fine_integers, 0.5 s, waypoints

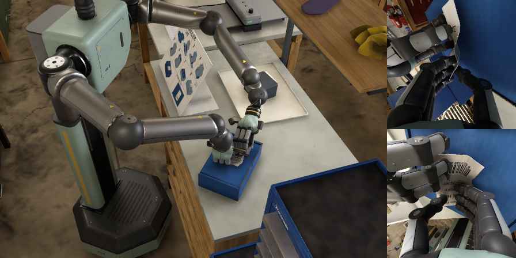R 598 -58 99, -5 49 -87, 9 -87 -49, 14, tips 0 -17 145, 23 13 146, 0 15 146, -23 14 146. L 663 -46 116, 1 -86 -51, 43 46 -78, 0, tips 0 13 144, 23 3 145, 0 -1 147, -23 0 145. Base. Camera 829 -1003 1225, -25 65 -72, 94 35 -1
59779,-5848,9922,-26258,-1413,365,1441,0,-1711,14471,2303,1334,14560,0,1501,14635,-2303,1418,14616,66330,-4573,11632,5531,24878,-14195,0,0,1276,14395,2303,277,14486,0,-119,14712,-2303,23,14496,0,0,0

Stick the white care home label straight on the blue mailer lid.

59766,-5997,9200,-26263,-1412,405,1511,0,-1708,14465,2303,1807,14740,0,1535,14619,-2303,1581,14625,66374,-4599,11681,5522,24876,-14202,0,0,666,14167,2303,388,14450,0,787,14299,-2303,-50,14500,4,6,-2
